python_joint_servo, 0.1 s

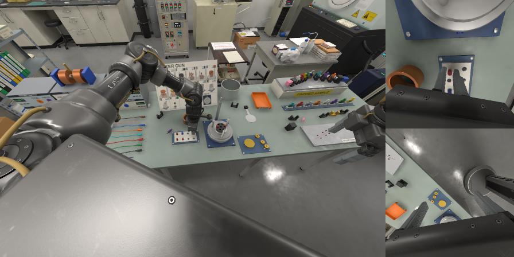R joints 130 39 -128 115 -68 22 -110, 480 -310 1181, 0 0 -100, -100 0 0, 110. L joints 87 21 -125 91 -54 -4 -95, 512 205 886, 0 0 -100, -97 -26 0, 17. Torso joints 863. Base. Camera 115 30 1548, 51 23 -82, 41 -91 0
right.servo_j([2.262, 0.687, -2.231, 2.009, -1.184, 0.388, -1.920])
right.gripper.move(0.110)
left.servo_j([1.513, 0.370, -2.182, 1.590, -0.942, -0.068, -1.663])
left.gripper.move(0.017)
torso.move(0.863)
base.move(0.000, 0.000, 0.000)

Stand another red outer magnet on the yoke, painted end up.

left.servo_j([1.512, 0.370, -2.183, 1.588, -0.942, -0.067, -1.664])
left.gripper.move(0.008)
